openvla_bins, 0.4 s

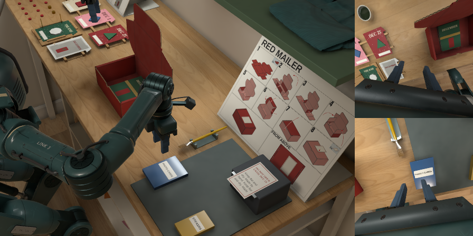R -47 72 1190, 0 72 69, 48 60 -64, 38. L -284 -362 1463, 7 70 71, -2 71 -70, 50. Base. Camera 965, 0 -73 -68

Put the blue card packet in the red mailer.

136 162 127 127 128 128 222 128 128 128 128 128 128 117 128 128 128
